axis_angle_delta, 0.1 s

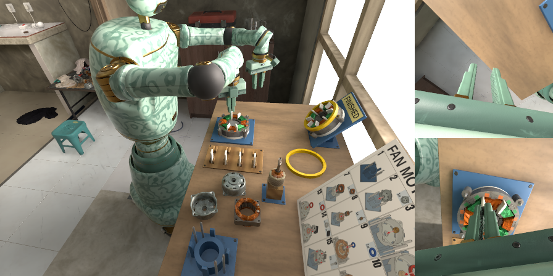R 432 -25 84, 0 0 -100, 92 39 0, 4. L 532 161 100, 0 0 -100, -82 -57 0, 24. Base. Camera 534 -807 593, -20 74 -64, 98 21 -7

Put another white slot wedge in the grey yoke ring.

right position: 0.0 0.0 -0.6; rotation: 0.56 -0.48 0.67 0.1; gripper: 0.0
left position: 0.0 0.0 0.0
base: 0.0 0.0 0.0
